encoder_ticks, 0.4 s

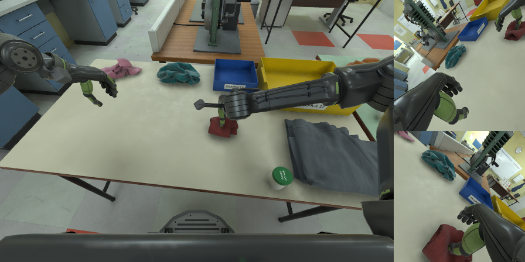R joints 99 31 -117 113 42 -69 103, 508 -98 47, 11 0 -99, 99 -7 11, 61, tips 15 9 125, 21 86 125, 4 85 125, -12 86 121, -27 88 109. L joints 74 71 -64 104 88 -65 -1, 496 314 152, 0 1 -100, -85 53 0, 40, tips 15 -20 124, 21 -74 125, 4 -74 125, -13 -75 122, -27 -77 109. Torso joints 336. Base. Head 0 54. Camera 95 2 515, 59 0 -81, 0 -100 0
3173,2402,716,3339,2520,1258,3225,61,15,9,125,21,86,125,4,85,125,-12,86,121,-27,88,109,2892,2853,1321,3227,3046,1306,2039,40,15,-20,124,21,-74,125,4,-74,125,-13,-75,122,-27,-77,109,336,0,0,2048,2049,2663

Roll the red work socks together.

3223,2426,750,3374,2586,1232,3188,93,15,-8,124,21,100,125,4,101,125,-12,100,121,-28,100,105,2892,2853,1321,3227,3046,1306,2040,40,15,-20,124,21,-74,125,4,-74,125,-12,-75,122,-27,-77,109,336,0,0,2048,2049,2663
